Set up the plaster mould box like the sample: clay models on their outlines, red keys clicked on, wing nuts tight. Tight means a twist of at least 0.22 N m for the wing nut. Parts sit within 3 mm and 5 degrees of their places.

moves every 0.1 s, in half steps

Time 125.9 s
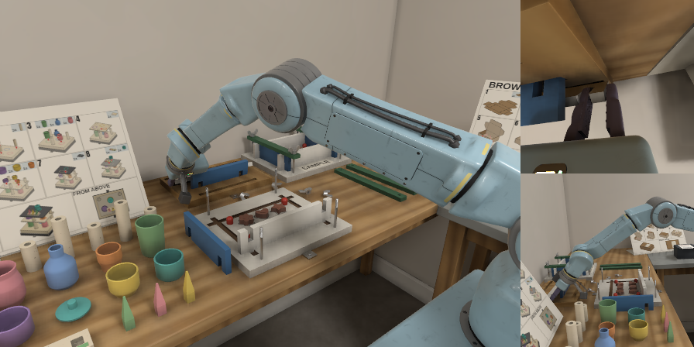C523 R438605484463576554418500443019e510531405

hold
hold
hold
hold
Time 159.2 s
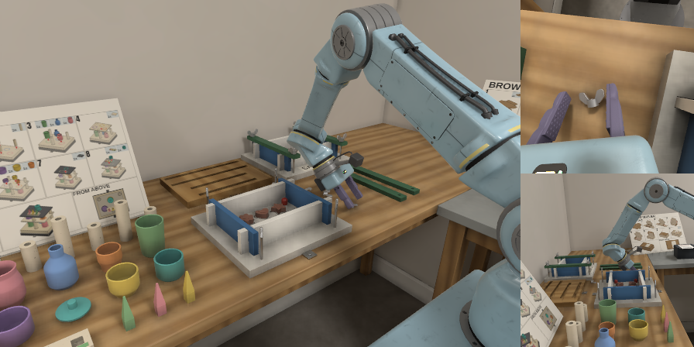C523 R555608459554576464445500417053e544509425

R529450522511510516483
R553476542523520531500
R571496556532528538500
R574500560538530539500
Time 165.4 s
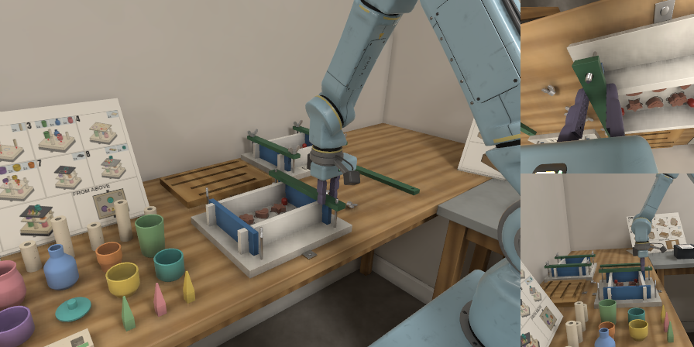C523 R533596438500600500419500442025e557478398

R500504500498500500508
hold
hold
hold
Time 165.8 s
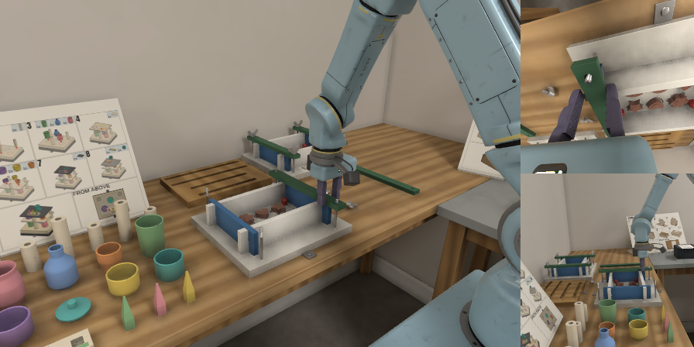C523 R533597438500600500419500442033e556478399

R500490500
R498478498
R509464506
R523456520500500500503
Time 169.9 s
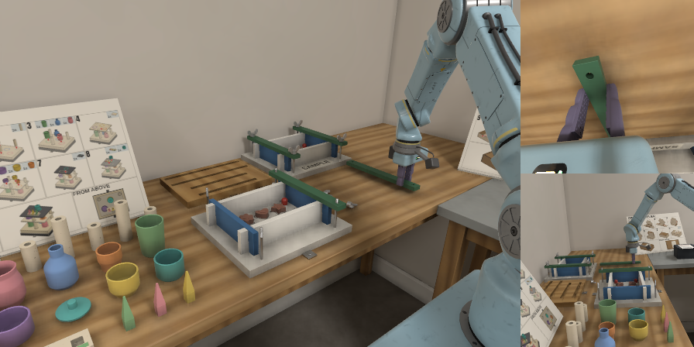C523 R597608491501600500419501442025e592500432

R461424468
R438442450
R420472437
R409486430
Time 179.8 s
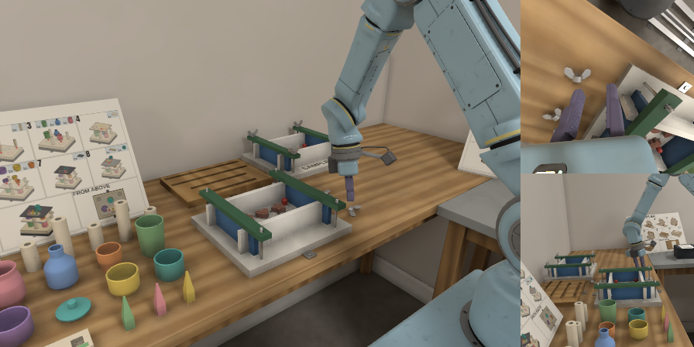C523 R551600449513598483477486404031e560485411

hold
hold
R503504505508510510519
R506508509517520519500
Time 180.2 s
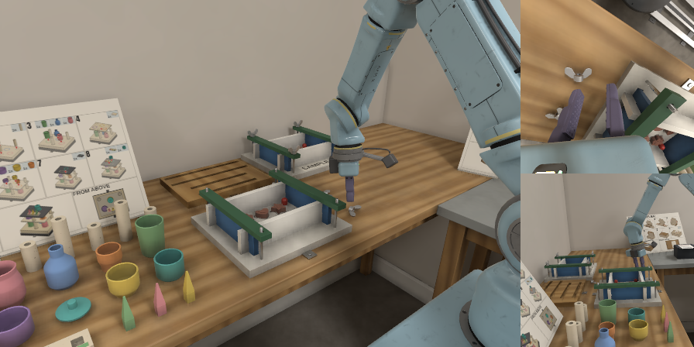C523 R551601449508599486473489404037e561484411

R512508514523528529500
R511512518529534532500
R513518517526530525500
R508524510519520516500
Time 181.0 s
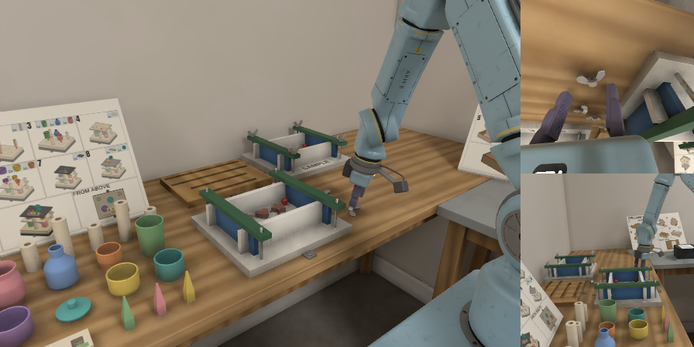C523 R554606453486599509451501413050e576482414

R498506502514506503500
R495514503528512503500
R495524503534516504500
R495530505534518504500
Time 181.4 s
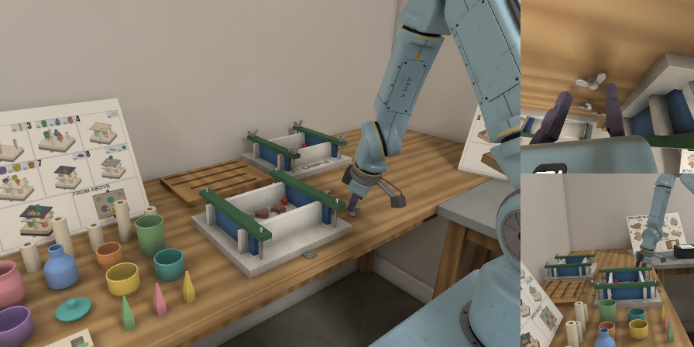C523 R553610454485594529443516420050e576484416

R499528506522512502500
R500522502508504499481
R500512502
hold
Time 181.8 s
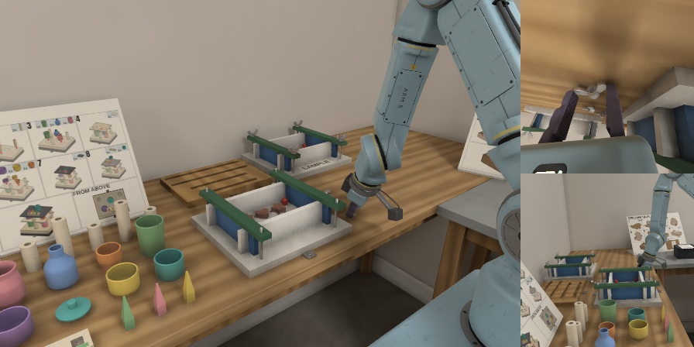C523 R553613454486592536440521423041e575487420

hold
R500504500
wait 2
R500504500500500500500
hold
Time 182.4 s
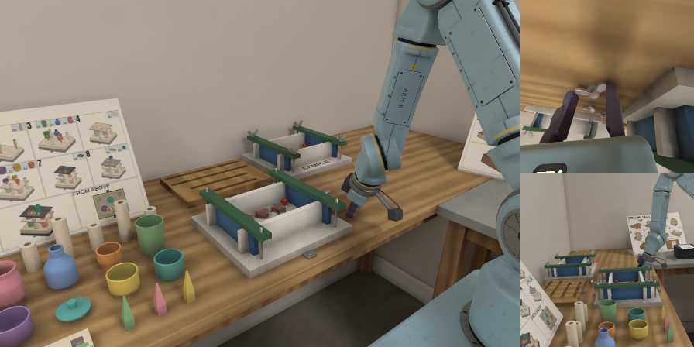C523 R553613454486592537440521423040e575487420

hold
R500484500
R500464500498498498500
R498460491492488490500
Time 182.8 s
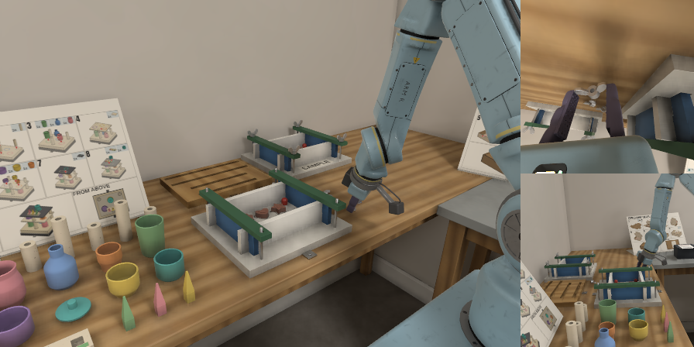C523 R553608454487593535441521422040e575484416

R493470482485478481500
R491476480484472477500
R492478478482470474500
R494484479483470472500
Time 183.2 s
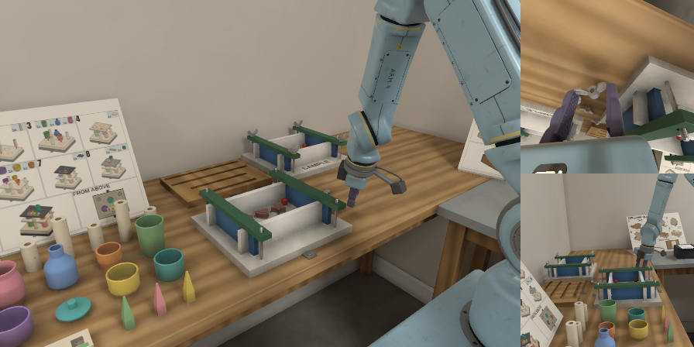C523 R551603449498598521463519409040e561480405

R493486480485472471500e438502462
R494486477486470467500e444504463
R497484473487464459500e439506458
R493480472488458453500e430510451
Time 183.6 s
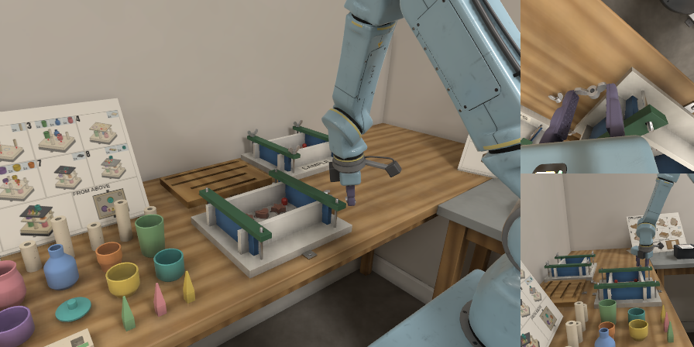C523 R550599444521597513492515401040e548480396

R493478472491456450500e423516441
R491476472493456448500e421522433
R491474472500456447500
R491474474505456448500
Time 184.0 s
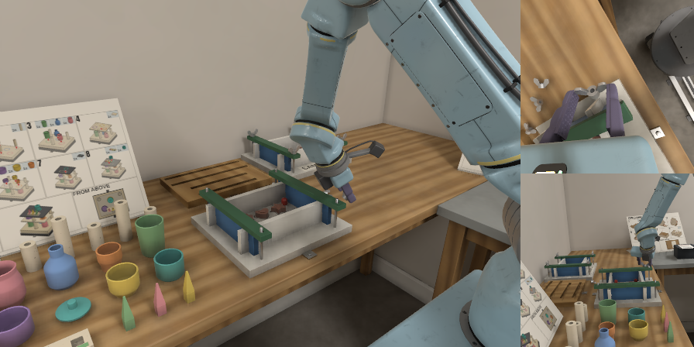C523 R548593438551583523530508405040e532484381

R491474474510456445500e428532416
R487472473516456444500e431538408
R486470477524456447500
R484470477527456452500
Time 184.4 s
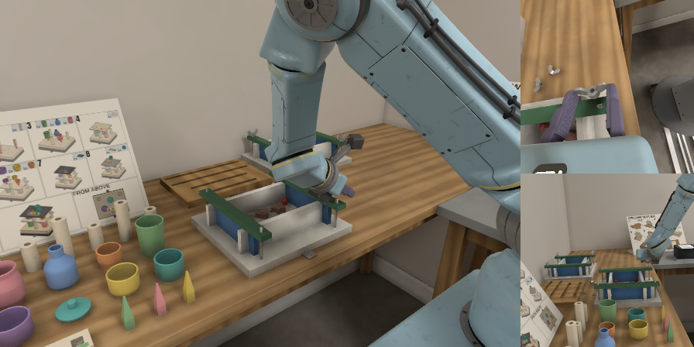C523 R545586433567552553561502421040e516492360

R486484479526462460500
R492510486519476475500
R495520495510488488500
R498512498
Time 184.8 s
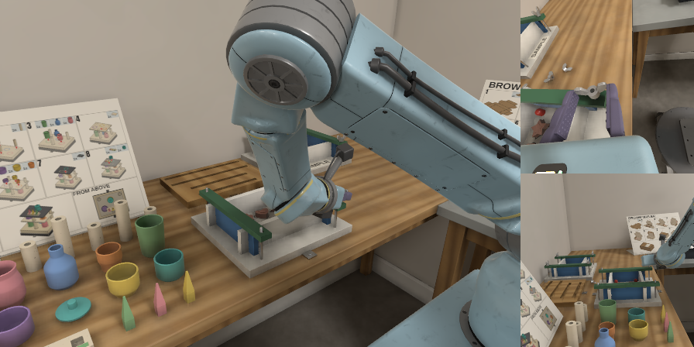C523 R543587430564534569573500432040e505506344

hold
R502500500500500500500
R500500500
R498502500
R498504502
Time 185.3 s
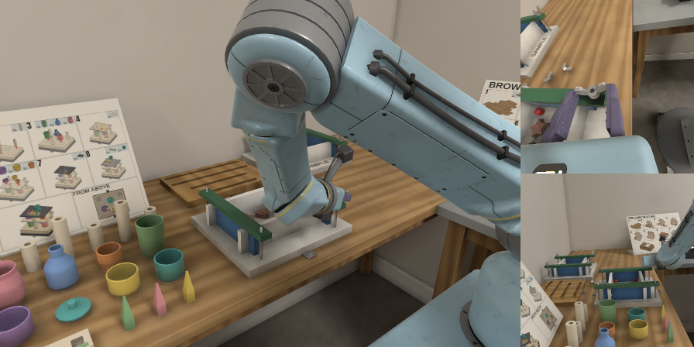C523 R543588430564534569573500432040e505507343

R498506502
R498508502
R500508500
R500510500
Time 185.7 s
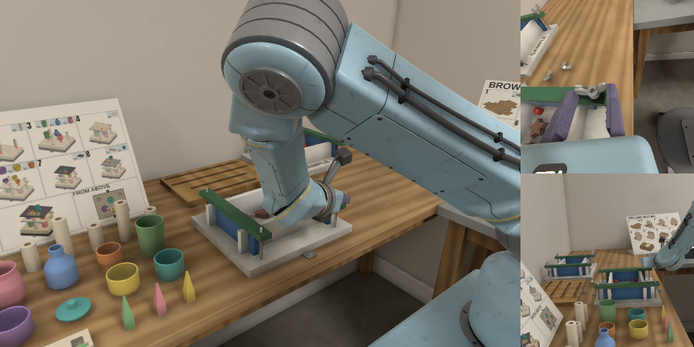C523 R543589430564534569573500432041e504509344

R500508500
hold
R502504498500500500500
hold
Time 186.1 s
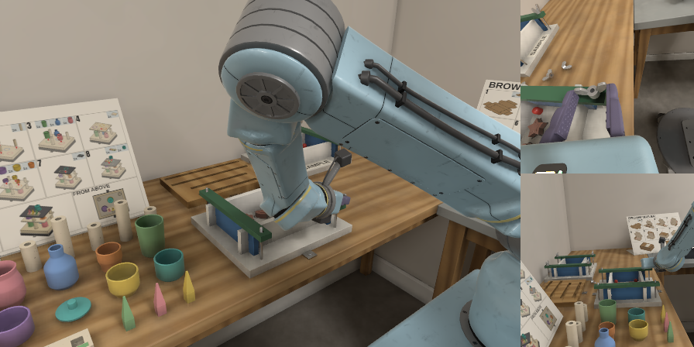C523 R543590431564533569574500432041e503510344

hold
R502504498498500500510
R502504498498500500509
hold
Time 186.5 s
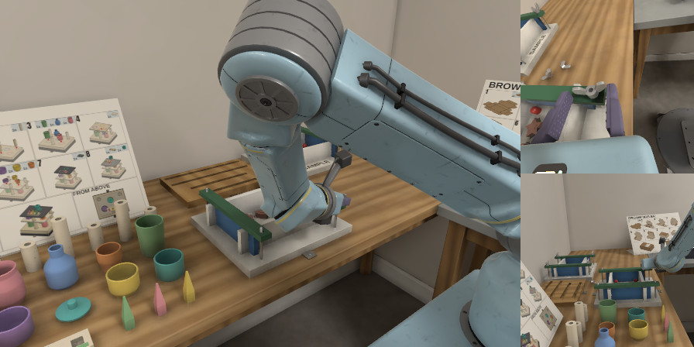C523 R543590430564533569574499432050e503510344

hold
R502500500490500510500e517472509
R506500503470498529500
R509500506456498541500e584384572
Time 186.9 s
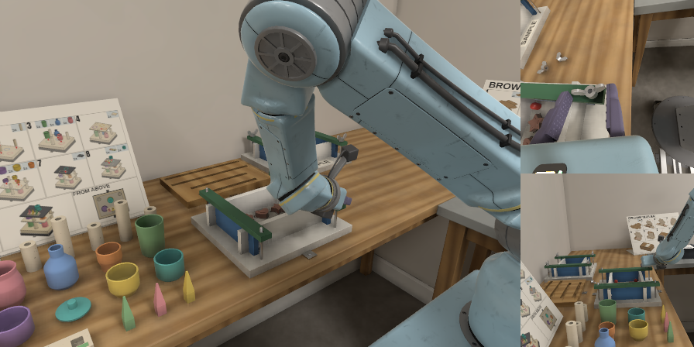C523 R544590431558552563574500433050e508502348

R507502507452498542500e595392580
R503502505454498540500e603404582
R503498505458498539500e607420583
R503496505466498532500e598438573
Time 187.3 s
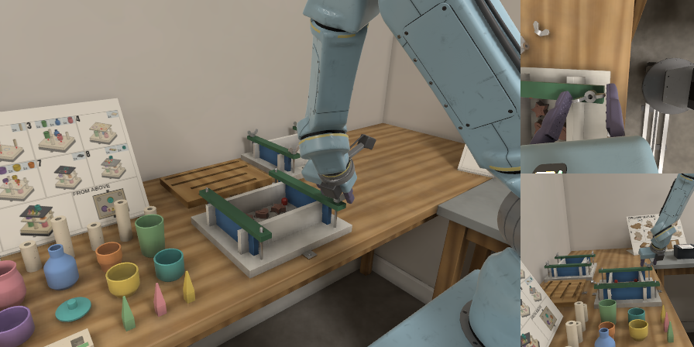C523 R545591432536584541575499434050e530481365

R501498504471498525500e586456565
R500498502471498523500e579468559
R502496502473498524500
R502496502473498524500e574480552
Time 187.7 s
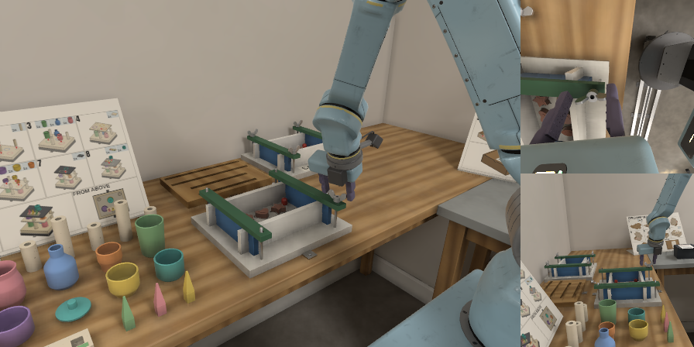C523 R546590432520595523577499436050e548473378

R502496502471498523500e567488547
R502498502471498523500
R504496503473500524500e554496540
R497496506480500519500
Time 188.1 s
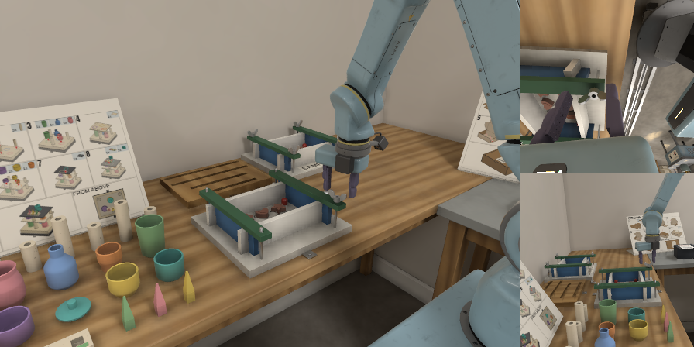C523 R546589433503600503577500436050e561471388

R484498511
R478502500496500501500
R475502471498504500500
R465502467500506500500
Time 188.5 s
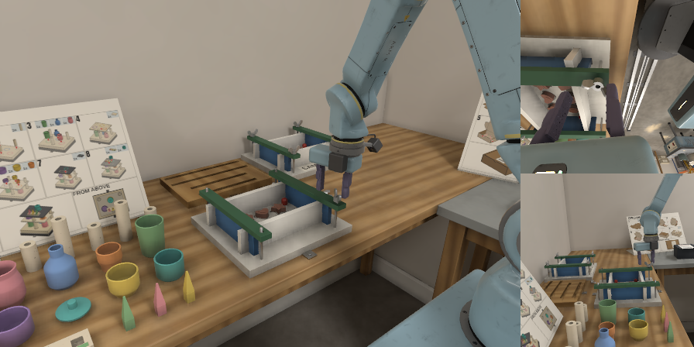C523 R541589431500600500576500435050e562471389

R450502487500506500500
R452502520500506500500
R473500548500506500500
R502500555500506500500
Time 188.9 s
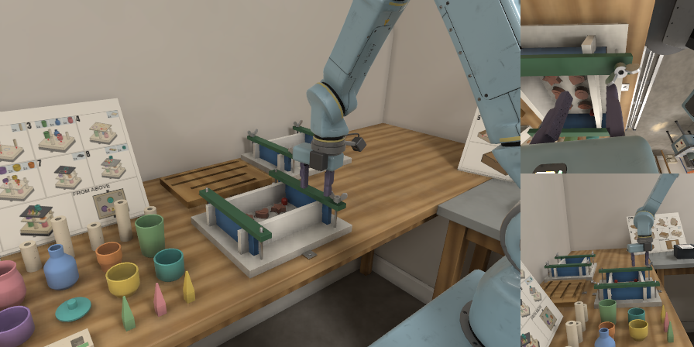C523 R533589436501600500573499432050e557474391

R534502545500506500500
R554500516502506500500
R556500482500506500500
R532500457500504500500
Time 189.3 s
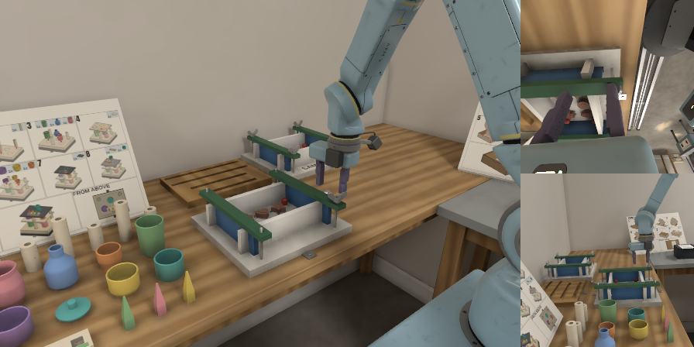C523 R543590437501600500570500428050e561473393

R504500444500506500500
R472500452500506500500
R447502478500506500500
R447502513
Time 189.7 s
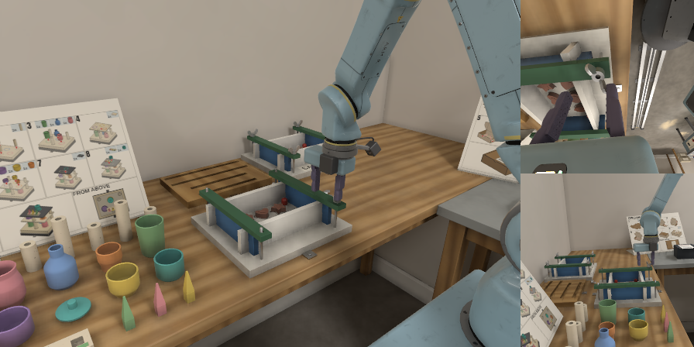C523 R536590430501600501567500425050e559472388

R462502542500506500500
R492500553500506500500
R526500549500506500500e504510523
R548500525500506500500e516498511
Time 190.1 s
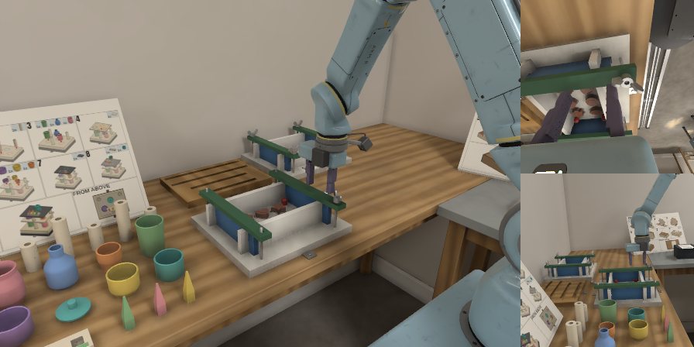C523 R537590440501600500563500422050e557475393

R556500492500506500500e525488494
R541500465500506500500
R512500445500506500500
R479500449500506500500
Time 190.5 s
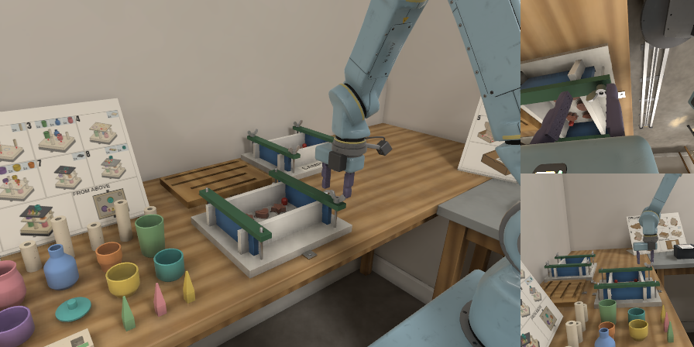C523 R543590434500600500560500420050e561472390

R452500471500504500500
R445502500500504500500
R457502533500506500500
R484500552500506500500
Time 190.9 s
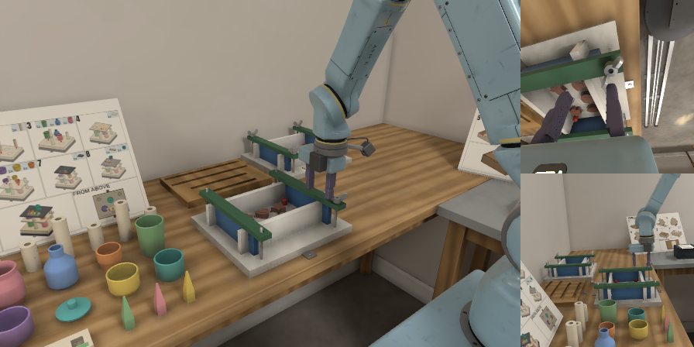C523 R534590433501600500556500417050e556474389

R517500554500506500500
R543500532500506500500
R557500500500506500500
R546500470500506500500
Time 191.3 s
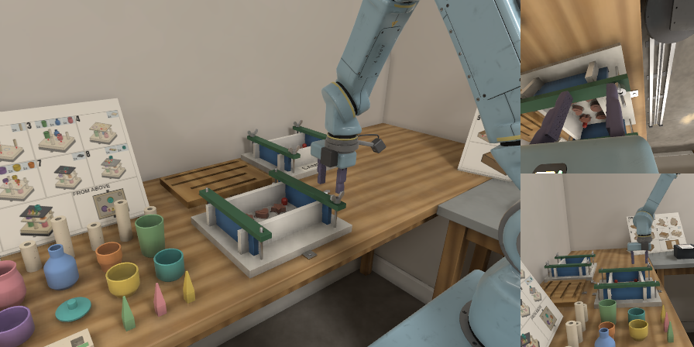C523 R542590439501600500552500415050e559474393

R522500449500506500500
R487500447500506500500
R456500461500506500500
R445502492500506500500e463508489
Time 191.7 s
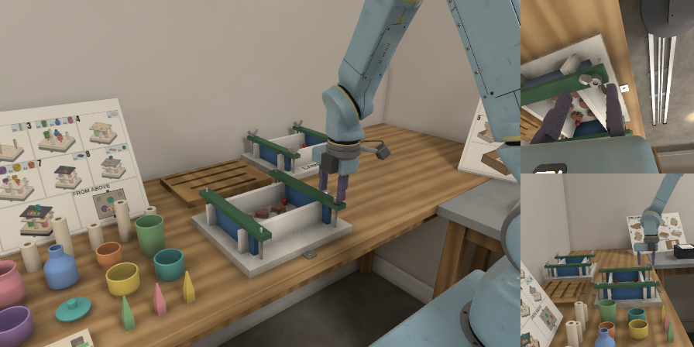C523 R538590430501600500548500412050e559472388

R450502527500506500500
R477500549500504500500
R510500555500504500500
R536500537500506500500
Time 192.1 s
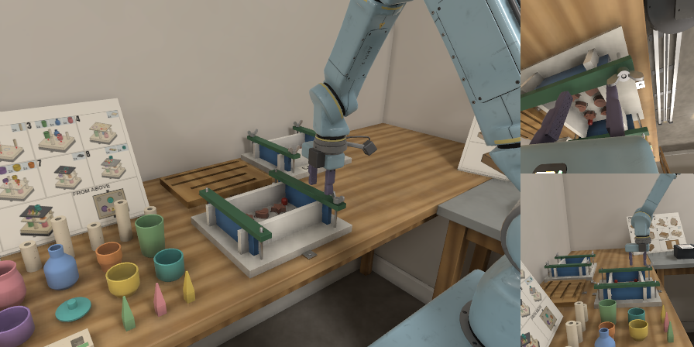C523 R535590438501600500545500411050e554475391

R550500507502506500500
R543490490502504500500
R524472490
R504468509497504504500
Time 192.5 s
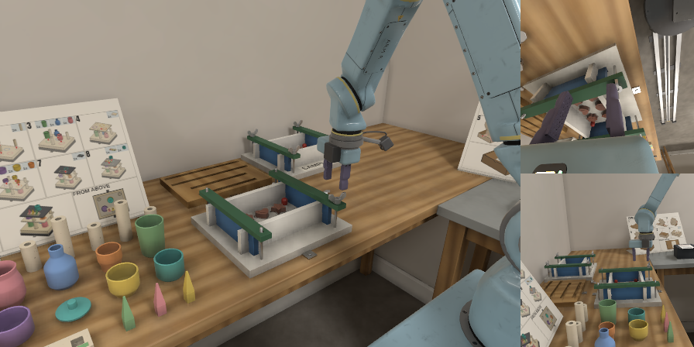C523 R543587439500600501542500409050e559472390

R498476532497512508500
R499500559494520513500
R500530577492526521500
R502548590493530525500
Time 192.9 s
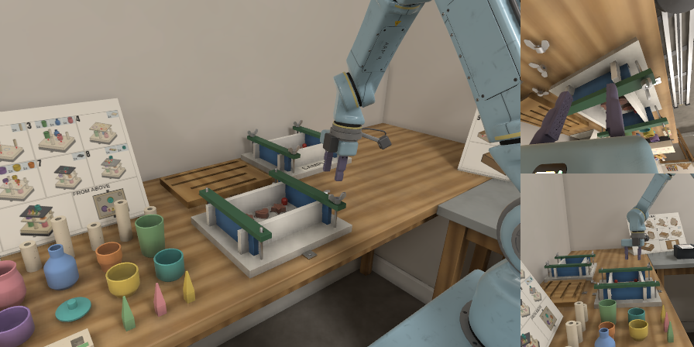C523 R543589453488599497526500403050e562476399

R501552594495532526500
R500550589498532524500e519556585
R500552589498530524500
R499546571498524520500
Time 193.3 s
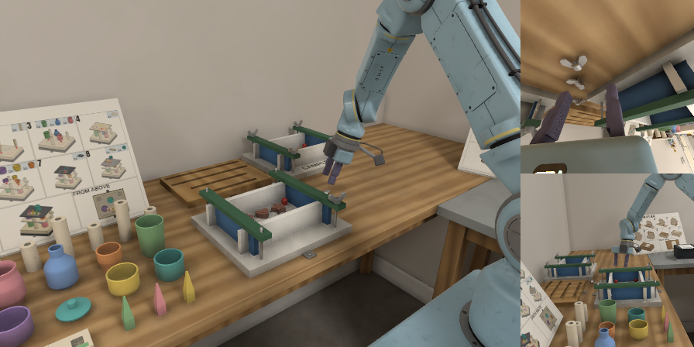C523 R543600472470595499504500400050e567488418

R500540543500516512500
R499528518
R499512506502502502500
hold
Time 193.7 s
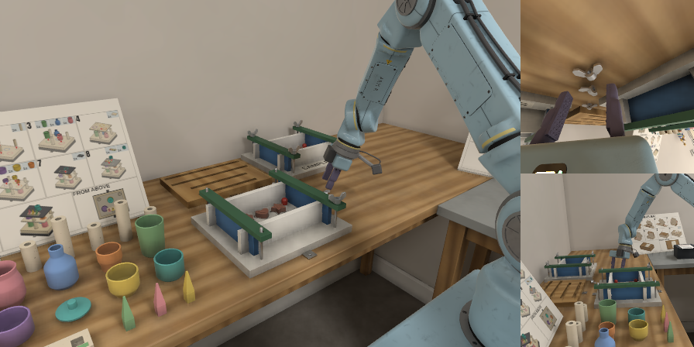C523 R543605476466594501499500400050e570493424

R500500500
hold
R502508500500498500500
R506520499500494500500
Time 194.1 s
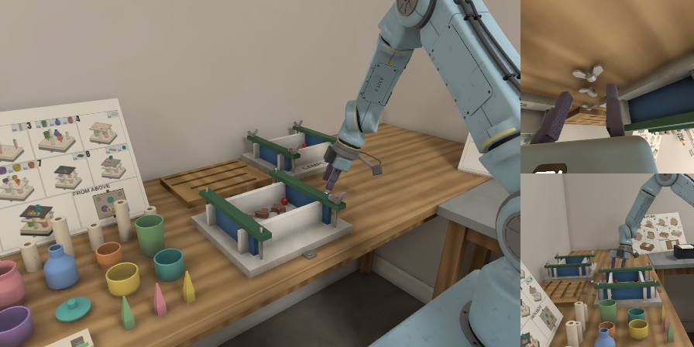C523 R543606476466594500501500400050e570494425

R508530499500494500500
R506532501500496500500
R502530500
R502520502500498500500
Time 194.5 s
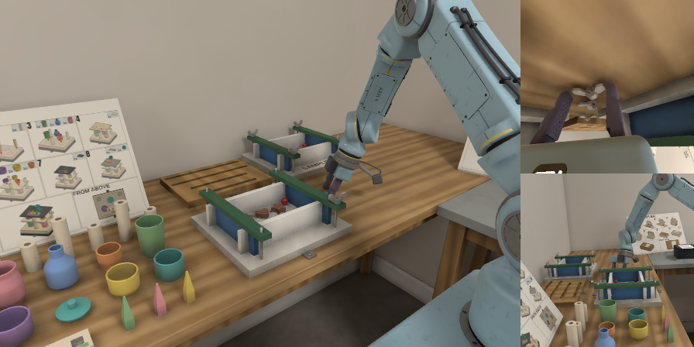C523 R544613476466594499503500400050e571498429

R502510502
hold
hold
R500498500500500500481
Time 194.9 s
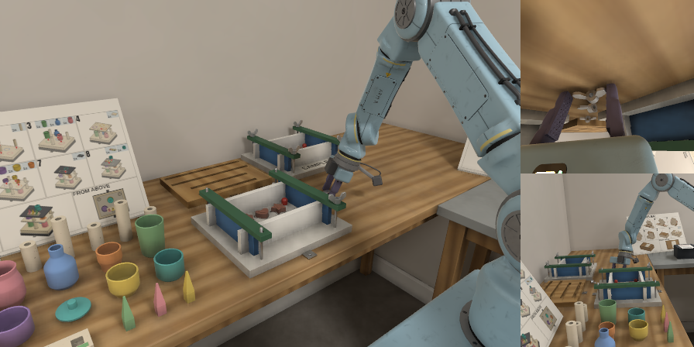C523 R544613476466594499504500400050e572499430

hold
hold
hold
hold
